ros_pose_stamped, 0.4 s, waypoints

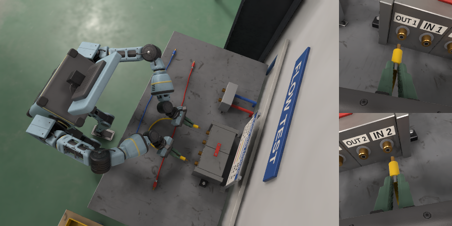R 719 -63 85, 81 -4 -58, -5 -100 0, 10. L 722 143 84, 81 4 -58, 5 -100 -1, 10. Base. Camera 756 -494 1737, -10 37 -93, 93 37 5
right_pose: {position: {x: 0.7191, y: -0.0627, z: 0.0847}, orientation: {x: 0.888, y: -0.022, z: 0.459, w: 0.010}}
right_gripper: {position: 0.0098}
left_pose: {position: {x: 0.7223, y: 0.1433, z: 0.0838}, orientation: {x: -0.889, y: -0.021, z: -0.457, w: 0.014}}
left_gripper: {position: 0.0099}
base: {forward: 0.0000, left: 0.0000, turn_left: 0.000}

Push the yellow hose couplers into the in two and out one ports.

right_pose: {position: {x: 0.7397, y: -0.0620, z: 0.0709}, orientation: {x: 0.888, y: -0.004, z: 0.459, w: -0.001}}
right_gripper: {position: 0.0000}
left_pose: {position: {x: 0.7424, y: 0.1427, z: 0.0707}, orientation: {x: -0.889, y: -0.001, z: -0.458, w: 0.001}}
left_gripper: {position: 0.0000}
base: {forward: 0.0000, left: 0.0002, turn_left: 0.000}
